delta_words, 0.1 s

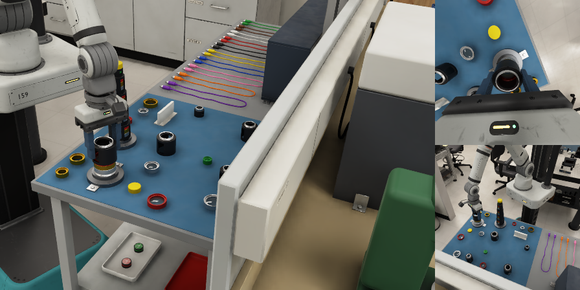R -230 650 1013, 0 100 -1, -74 0 -67, 57. Base. Camera 732, 3 52 85, 100 -6 0

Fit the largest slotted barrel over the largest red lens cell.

R left 1 down 5 close 10 B500500500
